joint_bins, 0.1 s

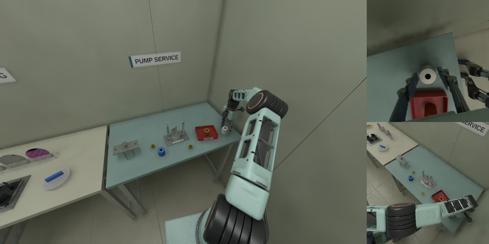R joints 43 64 29 60 -29 63 -116, 596 -315 42, -1 0 -100, -98 -19 1, 62. Torso joints 397. Base. Camera 3 119 692, 74 -14 -66, -19 -98 0

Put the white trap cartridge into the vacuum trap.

128 128 128 128 128 128 128 72 128 128 128 128
